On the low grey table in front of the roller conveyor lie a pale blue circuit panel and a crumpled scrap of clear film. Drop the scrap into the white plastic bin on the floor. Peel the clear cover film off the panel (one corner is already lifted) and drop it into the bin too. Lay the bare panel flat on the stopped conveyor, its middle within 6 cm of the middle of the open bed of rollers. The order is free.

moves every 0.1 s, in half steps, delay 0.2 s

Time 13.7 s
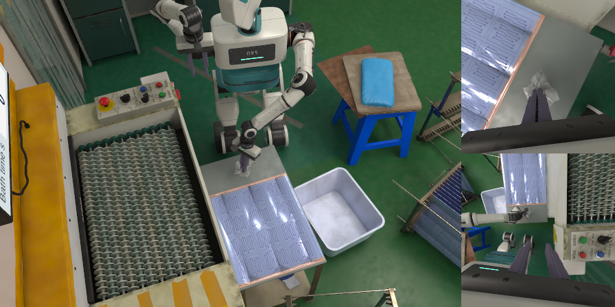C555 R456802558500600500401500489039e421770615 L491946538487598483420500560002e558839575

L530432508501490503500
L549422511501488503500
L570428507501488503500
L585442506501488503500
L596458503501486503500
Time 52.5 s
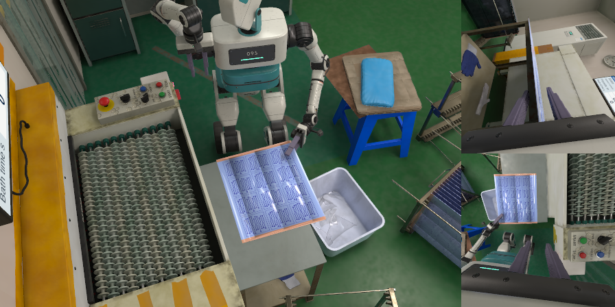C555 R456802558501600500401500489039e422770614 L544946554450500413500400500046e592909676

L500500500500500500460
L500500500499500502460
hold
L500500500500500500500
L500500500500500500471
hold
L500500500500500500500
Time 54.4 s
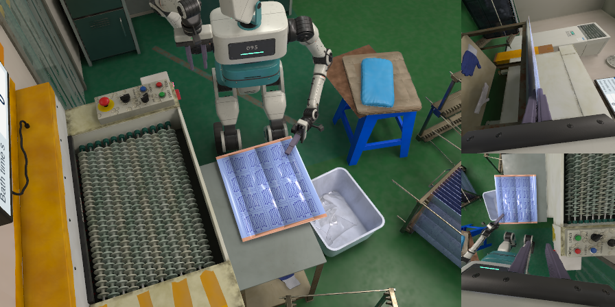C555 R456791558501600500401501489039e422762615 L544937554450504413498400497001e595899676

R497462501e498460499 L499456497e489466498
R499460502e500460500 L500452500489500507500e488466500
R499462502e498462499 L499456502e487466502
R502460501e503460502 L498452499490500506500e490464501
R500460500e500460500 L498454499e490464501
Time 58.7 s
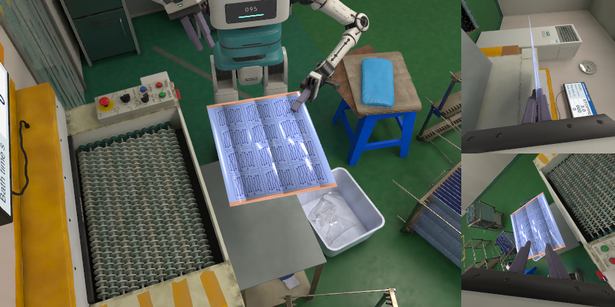C555 R468753539538583459417550525039e392734608 L543833536443496418508400500001e626828652

R517512471485522475500e475534499 L566352432e533346456
R515512470485524475500 L541338434501490503500
R514510469484524476500 L520332435499494509500
R514510469484522476500 L516326429498492511500
R515512470483522474500 L499328430497494512500
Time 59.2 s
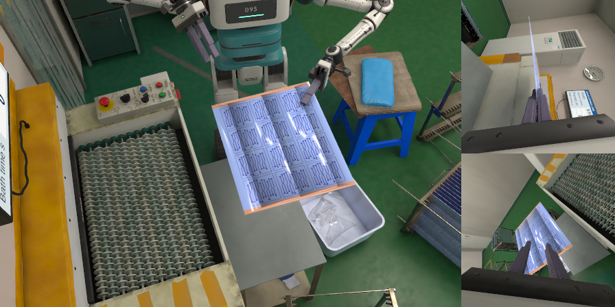C555 R473757530544566439438572532039e385742607 L552812525449508415501401490001e638794636

R514512469483522474500 L482328424497496512500
R511512469485522475500 L472328417500494512500
R511512469485524475500 L456346414502492513500
R513510470484524476500 L438368412
R510510471484522476500 L416408423498492515500
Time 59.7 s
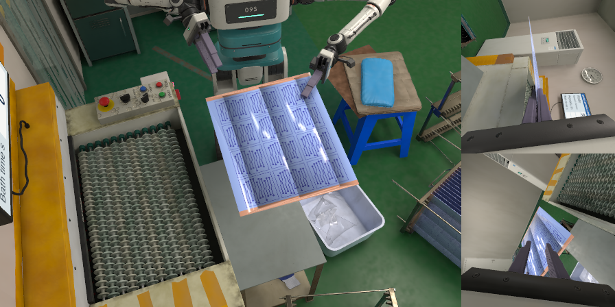C555 R477760521542545421463588530039e383746607 L548788513448510415502401487001e633766624

R509510473485522475500 L405462444500496516500
R511508477487518479500 L421494461
R510502483489514484500 L439488469495500513500
R505500491492508490500 L457492482
R501498498 L472492488494500510500e458482489
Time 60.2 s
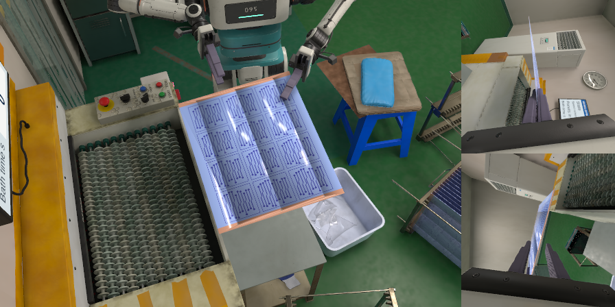C555 R480764513532525409489597523039e387746599 L528771495452514413503402482001e603732609

L488492493e472484497
Le501502498
Le514510496
Le513508498
Le510508499
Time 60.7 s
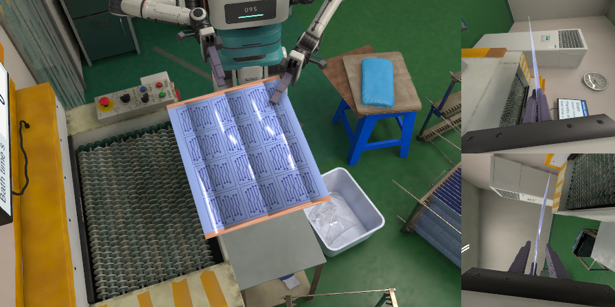C555 R480764511530521407493598519039e389747597 L521771492452515414507402480001e593728605

Le510508499
Le510508499
Le511508497
Le511508497
L497490501e510506499
L498488499e510506499
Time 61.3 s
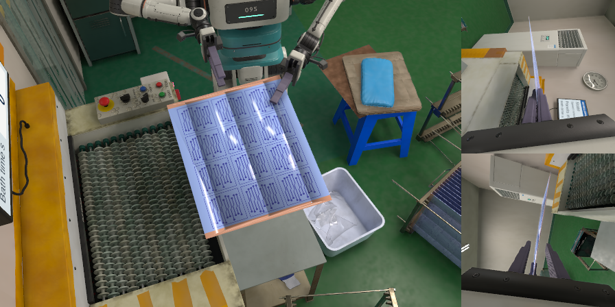C555 R481764511530521407493598520039e389747597 L521771492452514414506402480001e593728606

Le510508499
R501498503 L500492500e513508498
Le513508498
Le513508498
Le513508498
Le511508497
Le511508497
hold
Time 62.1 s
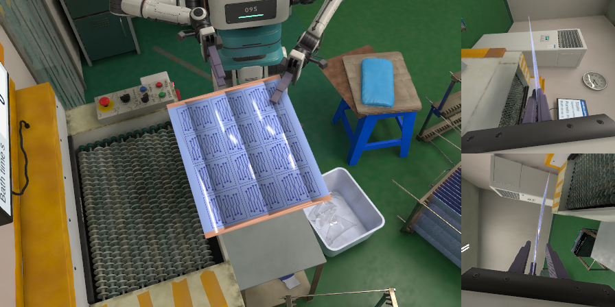C555 R481764512530521407493598520039e389746597 L521770492452514414506402480001e593728606

hold
R506504478
R513510454
R522516432
R525516422e543498458
R524516428
R519512439
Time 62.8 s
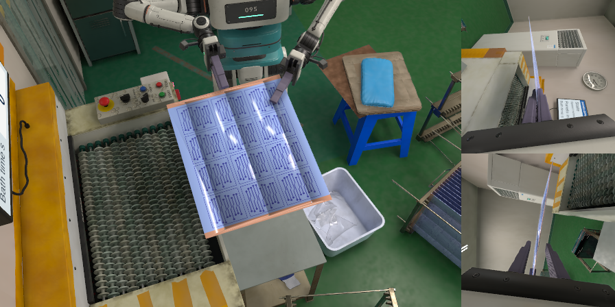C555 R484766500530521407493598520039e393747592 L521770492452514414506402481001e593728606

R514508453
R511506465500502500500
R506502482
R502500497
hold
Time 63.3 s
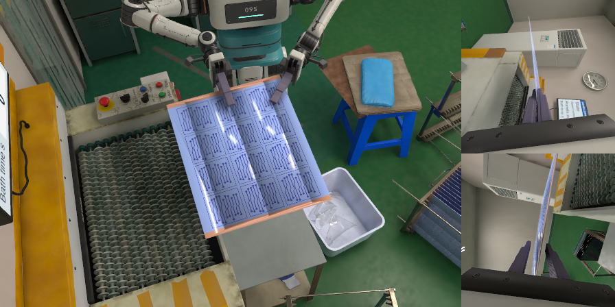C555 R488769486529521407493598520039e402748583 L521770492452514414506402481001e593728606

hold
R499498502500500500461
hold
hold
hold
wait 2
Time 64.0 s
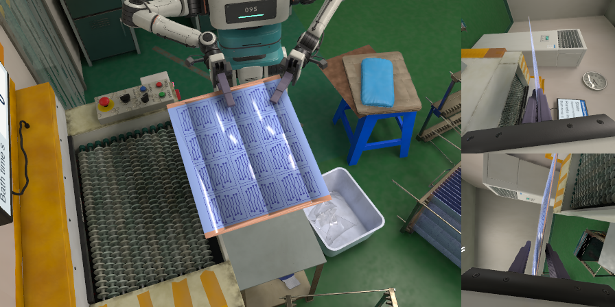C555 R488769486529521407493598520030e402748583 L521770492452514414506402481001e593728606

hold
hold
L500496500500500500540
L500496500501500498540
L499496502497500501540
L499496502495498501540
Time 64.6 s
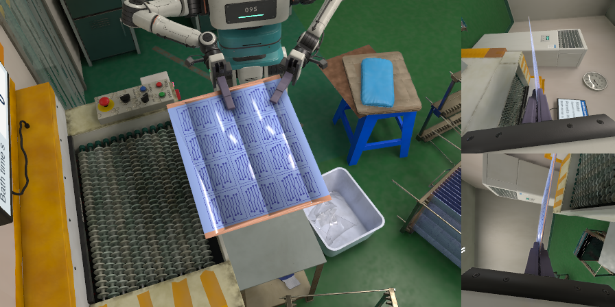C555 R488770486529522407495598521001e402748583 L521770492452516414506402479001e592728606

L499504502497500501528
R500486500
hold
hold
hold
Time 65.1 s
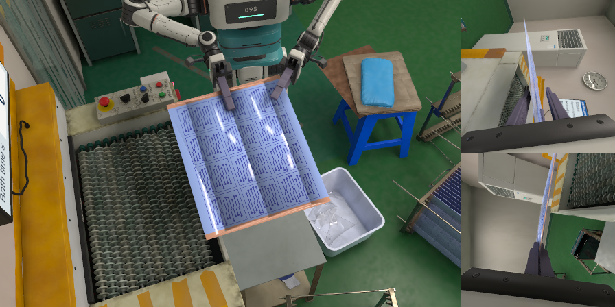C555 R488771486529524407493597523001e403747583 L521769491452515414506402480041e592728606

hold
L501500503
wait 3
R491494499 L511498509
R476498497 L528496523499504502500
R456502495494500499500e465516516 L550494541499510502500
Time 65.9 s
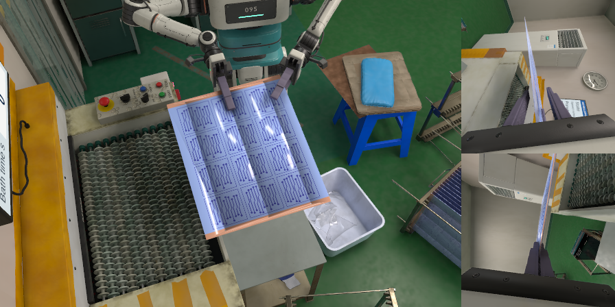C555 R488770486529524407493597523001e403747583 L521770492452514414506402480047e592728606

R441508493497500498500e455520525 L570494555499514502500
R426510491e450526531 L573494557498514503500
R415514492497502501500 L562494548500512504500
R407512489497502501500 L546496536501508503500
R405512488 L529496526500506500500
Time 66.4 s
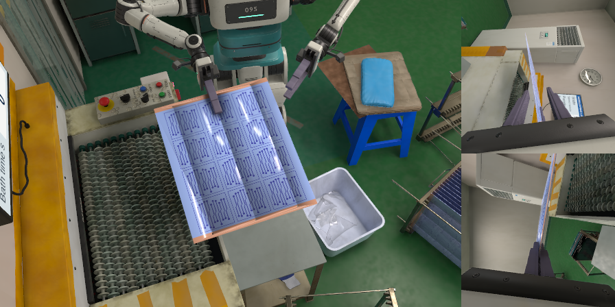C555 R476773484530525408492597524001e394750589 L535769502444513418506402481047e615738616

R407512489497502498500e452546534 L516498516500504500500
R407514489498504499500e456544535 L508500507
R406514486497504501500e462544533
R406512486e465546533
R407512489e467548532
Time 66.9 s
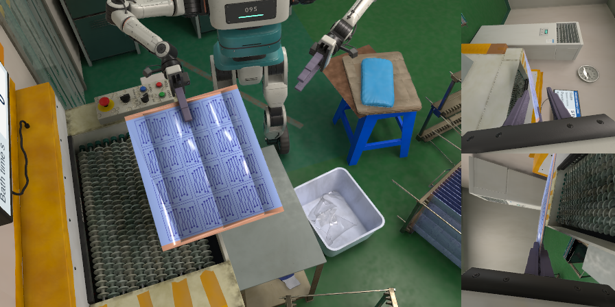C555 R451778481530530409491595528001e381758600 L543768508441512421506402480047e626748623

R407510489e472544532
R405508488e476536532
R403508487e480536526
R401508486e484536519
R401512483
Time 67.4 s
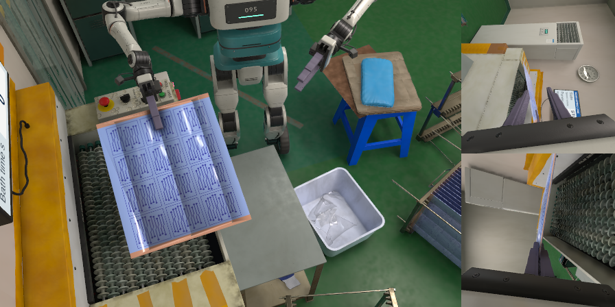C555 R426784478530531410491595529001e374767608 L543768508440512421506402480047e626748623

R411510482496504500500
R427510482499504502500
R449508484502504504500
R471508483502504504500
R489502487499504502500
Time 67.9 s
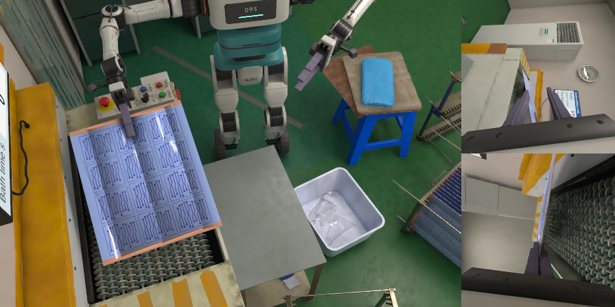C555 R403789475530533411490594532001e372773610 L543768508440512421506402480047e626748623

hold
hold
R502490501
hold
hold
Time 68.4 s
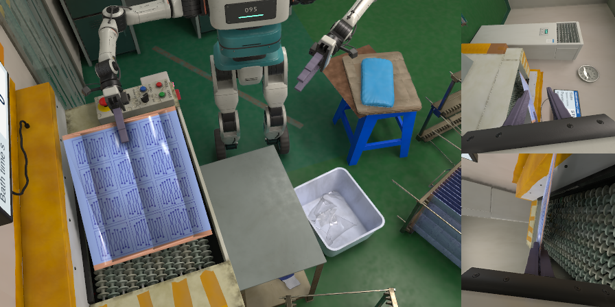C555 R399791472527539412488592537001e374772606 L543768508440512421506402480047e626748623

hold
hold
R502490504 L502502504
hold
R502490501
hold
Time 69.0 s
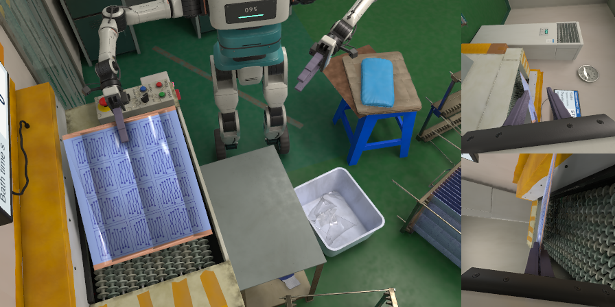C555 R399791472527539412488592537001e373772607 L543768508441512421506402480047e626748623

hold
R503512499497500498500
R503530495498500499500
R503540495498500499500
R503534495498500499500
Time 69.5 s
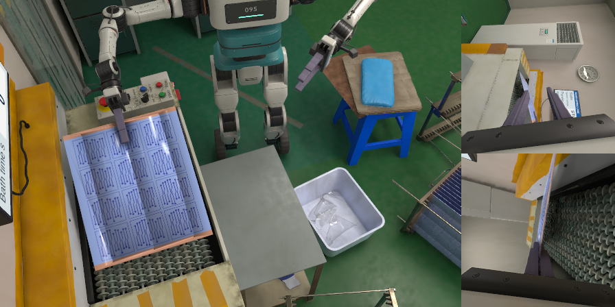C555 R399793472527540413488592538001e374772606 L543768508441512421506402480047e626748623

R505528496498500499500
R503524495497500501500
R502518497
R503512499497498498500
R502508501498500499500
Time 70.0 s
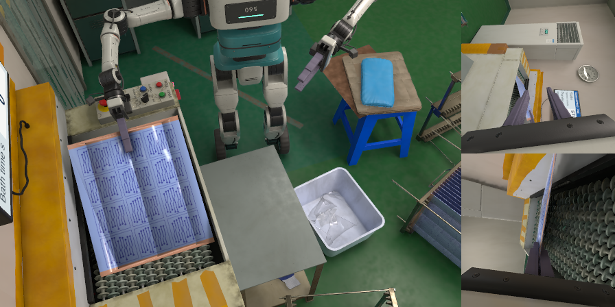C555 R399803470527543414487590541001e375773603 L543768508441512421506402480047e626748623

hold
hold
hold
R502504497502500501540
R502510492503500502540
R500522496511500504540e510488487
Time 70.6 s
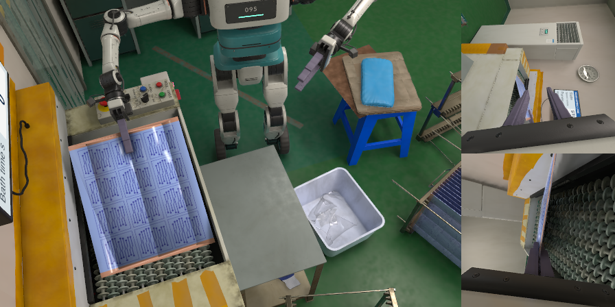C555 R399804470527542414488591540001e375774604 L543768508440512421506402480047e626748623

R498538503518500506540e510484487
R497552510525500508540
R496548511529500510540
R495558513531500511533
R494562515531500511500
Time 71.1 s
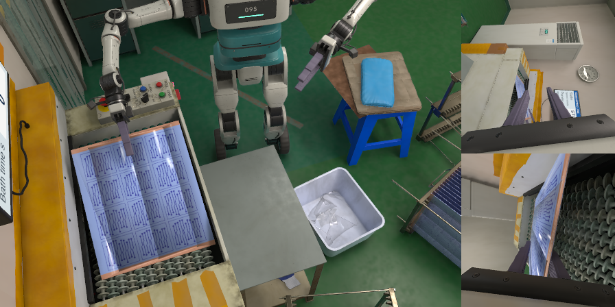C555 R399810471526552418485586549042e377772601 L543768508441512421506402480047e626748623

R493564519532500512500
R493560524532500512500 L499502497
R488544532527500509500
R489530535524500507500
R490528533519500507500
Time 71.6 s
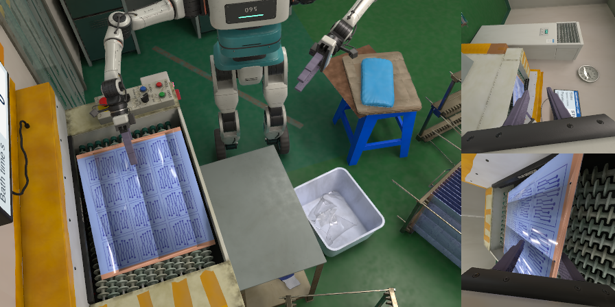C555 R398826476520575437477566571075e382770594 L543769508441512421506402480047e626748623

R493526528515500506500
R492522525513500505500
R491518523511500504500
R493516519510500503500
R494512518508500502500
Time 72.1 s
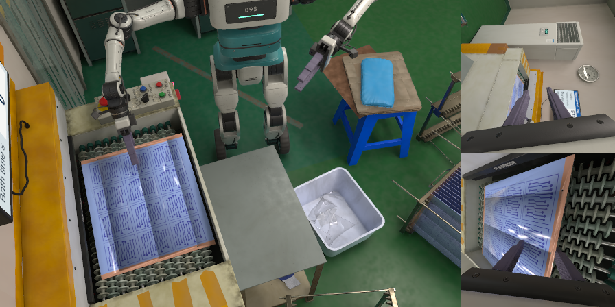C555 R395834484516585450474552581075e382769592 L543768508440512421506402480047e626748623

R496508514506500501500
R497506512
R498504511
R497500510
R493502517
